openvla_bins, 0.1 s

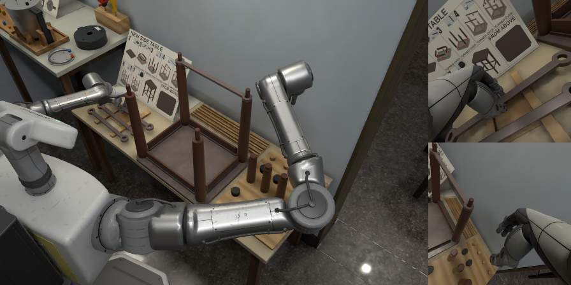R 224 -112 1181, 0 68 74, 24 -72 66, 52, tips 13 16 134, 25 85 135, 7 85 135, -11 85 132. L -417 -158 1736, 0 67 74, -69 53 -48, 13, tips 16 -33 134, 24 -62 136, 6 -62 135, -11 -61 132. Base. Camera 1218, 0 -67 -74

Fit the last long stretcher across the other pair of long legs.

128 128 128 128 128 128 129 128 128 128 128 128 128 128 128 128 128 128 128 129 114 112 128 128 128 0 128 128 128 128 128 128 128 128 128 128 128 128 128 128 128
